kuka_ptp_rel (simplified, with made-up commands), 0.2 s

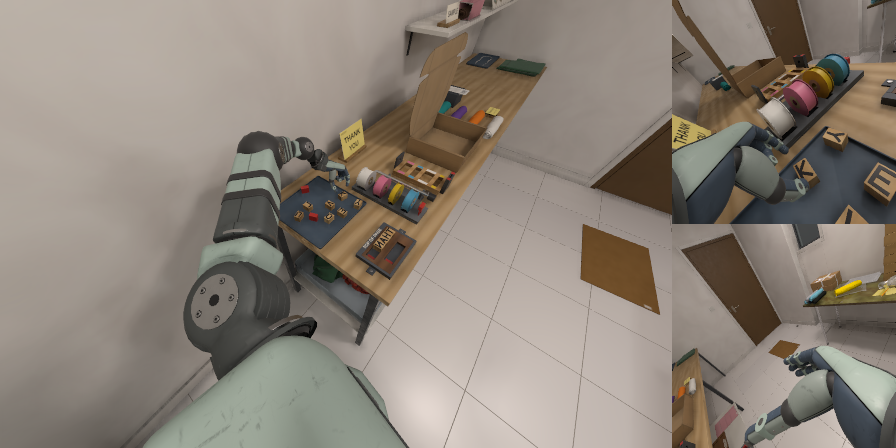R joints 158 69 68 141 73 14 68, 459 -225 385, 68 65 -33, 61 -76 -24, 81, tips 13 -10 103, 18 89 104, 3 90 105, -11 90 102. L joints 108 54 -9 49 -47 -36 -16, 524 522 55, -2 -38 -92, -100 4 0, 25, tips 12 -13 104, 12 -66 105, 6 -36 62, -8 -34 55. Torso joints 694. Base. Head 49 51. Camera 102 59 621, 40 47 -78, 76 -65 0

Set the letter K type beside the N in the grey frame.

R: PTP_REL {A1 0.02, A2 -0.02, A3 0.01, A4 0.04, A5 0.02, A6 -0.01, A7 0.06}
L: PTP_REL {A1 -2.33, A2 -0.42, A3 0.95, A4 0.76, A5 0.33, A6 2.30, A7 -0.76}
L: GRIP(21.6)
L: SET_thumb({thumb_x -0.1, thumb_y -3.7, thumb_z 0.0})
L: SET_index({index_x 0.0, index_y 3.7, index_z 0.0})
